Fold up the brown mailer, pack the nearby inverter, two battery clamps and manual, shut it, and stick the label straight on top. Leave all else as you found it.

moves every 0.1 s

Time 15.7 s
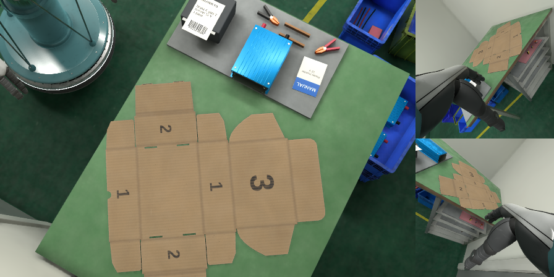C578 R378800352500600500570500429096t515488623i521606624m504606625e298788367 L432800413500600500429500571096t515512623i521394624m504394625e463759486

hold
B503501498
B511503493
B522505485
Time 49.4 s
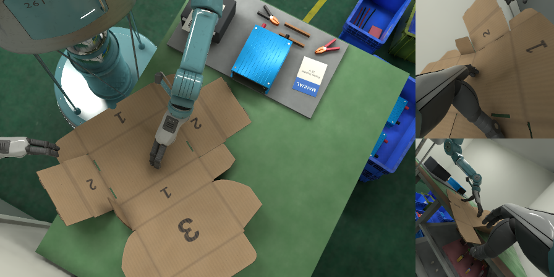C578 R391842313557582497582443495063t516508624i521586625m504585626e302764334 L473853324500600497542503591096t515537605i521370607m504369608e501795416

hold
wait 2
R502500499
Lm501515507
R502500498
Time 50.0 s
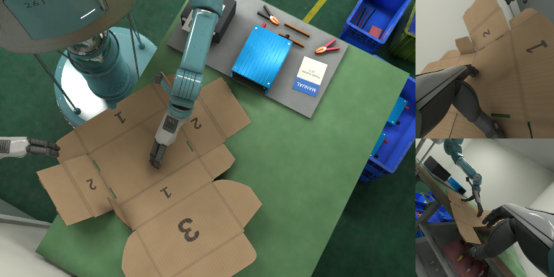C578 R392841313557582497582443495063t516508624i521586625m504585626e302764334 L473853324500600497542503591096t515537605i521370607m504369608e501795415

hold
R501501499
hold
R501504499t500506500i500495500m500495499
R502512497t500512500i500490500m500490499
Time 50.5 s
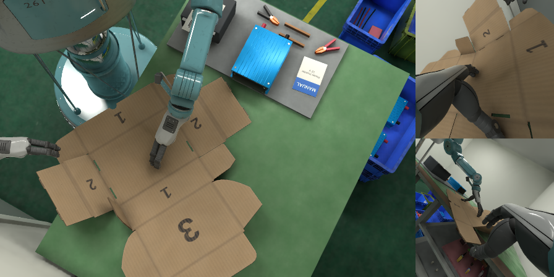C578 R392842312557582497582443495061t516509624i521585625m504584625e302764333 L473853324500600497542503591096t515537605i521370607m504369608e501795415

R504518496t499513500i500488500m500488500 Lm501516507
R506520496500499500500t499507500i500492500m500493500
R509518497t500506500m500499500
R514510502t500498500m500499500 Lm501516508
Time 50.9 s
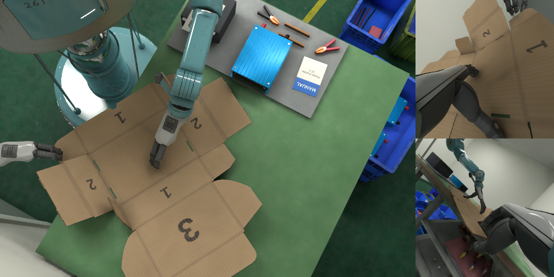C578 R394850311557582498582442496038t515521624i521573625m504574625e308770333 L473853324500600497542503591096t515537605i521370607m504369608e501795415

R518504506t500503500i500497500m500496500
R519500508t501509499i499493499m500496500
R518492507t500500501i500499500m500499500 Lt497492506
R513476504t500501500i500499500m500499500
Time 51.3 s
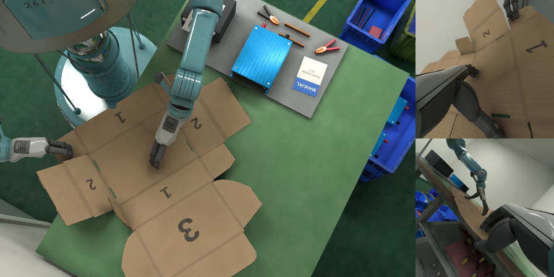C578 R402849315557582497582443496030t515525624i521568625m504571625e310773333 L473853324500600497542503590096t515537605i521370607m504369608e501795415

R513464504t500499500i500502500
R521463508
R529471512500500501500 Lm502516507
R536482516500499503500
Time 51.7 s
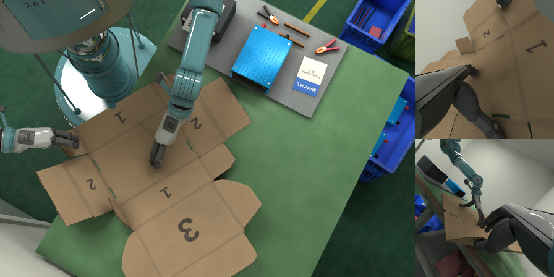C578 R410835318556583497582444496033t515522624i521570625m504570625e307768332 L473853324500600497542503591096t514537605i521370607m504369608e501795416

R539494518501499507500t501502500
R539507519501500512500t501503500 Lt498492506
R535517518501500514500 Lm501517507
R527523514500500512500t501503500
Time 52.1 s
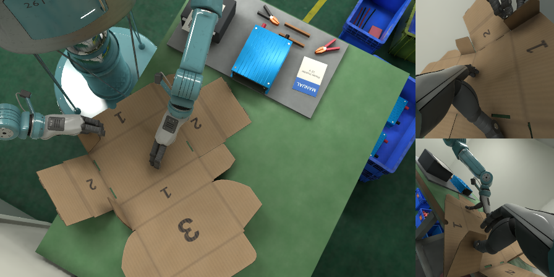C578 R425837327543590499590457496032t515523624i521570625m504570625e318775328 L473853324500600497542503591096t514537605i521370607m504369608e501795416

R518524509500500510500 Lt499492507
R510520505501500507500
R504511504
R498501511500499498500
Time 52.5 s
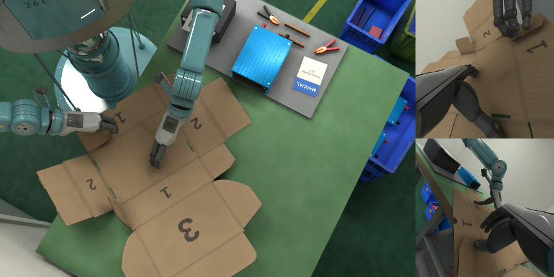C578 R430844330534594499594466496030t514525624i521570625m504570625e325779327 L473853324500600497543503590096t515537605i521370607m504371608e501795415

R493497520500498494500t501499500 Lm501515507
R490495522500498491500 Lm501514507
R487497520500499491500t501498500
R485501519500498491500 Lm501513507
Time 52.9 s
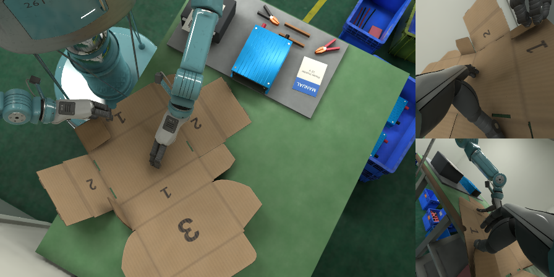C578 R426842339544590500590456498030t515525624i521570625m504570625e318782336 L473853324500600496543503590096t515537605i521370607m504372609e501795416

R486506517500498492500t500499500 Lm501512507
R491515511500499493500
R497521503500499495500 Lm501511506
R504520494
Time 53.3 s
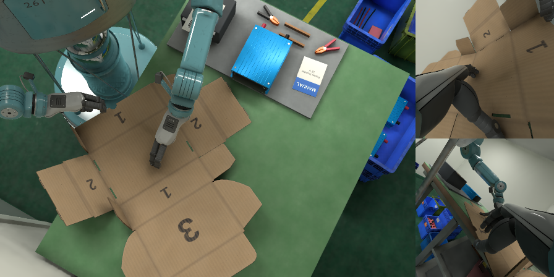C578 R422847344553585500585447501031t516524624i521570625m504570625e314785344 L473853324500600496543504590096t515537605i521370607m504372609e501795416

R509514488
R511506485 Lm501510506
R509498485500501501500 Lt497492506
R506487490500504502500 Lm501509505
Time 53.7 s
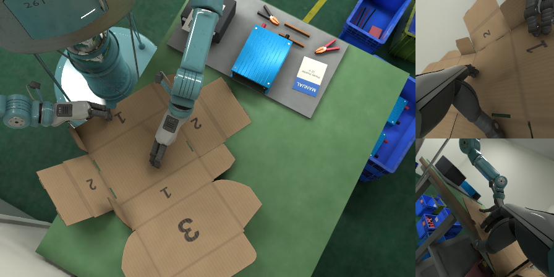C578 R426850339553585500585447500032t517523624i521570625m504570625e319786341 L473853324500600496543504590096t515537605i521370607m504371609e501795416

R504479491500507504500
R506477488500508507500t496502499 Lm501509505
R508478485501508509500t495504499 Lm501508505
R509479482501508510500 Lm502508505
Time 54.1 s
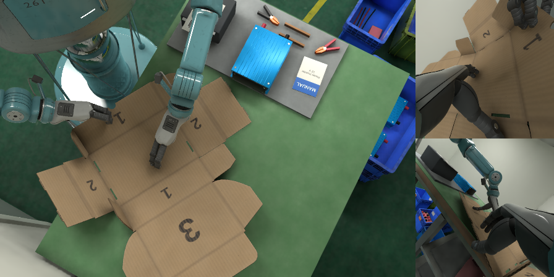C578 R427842336545589496589455490036t518520624i521570625m504570625e317785341 L473853324500600496542503591096t514537605i521370607m503371609e501795416

R509483483501507509500t494506499 Lt499492507
R506491489t493507499 Lm503508504
hold
Rt495506499 Lt498492506m503507504
